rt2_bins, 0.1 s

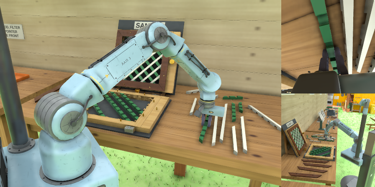R 672 42 16, 1 0 -100, 60 -80 1, 15. Base. Camera -24 -606 524, 45 81 -37, 87 -49 0

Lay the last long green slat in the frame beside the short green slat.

0 128 129 135 128 128 129 254 128 128 128
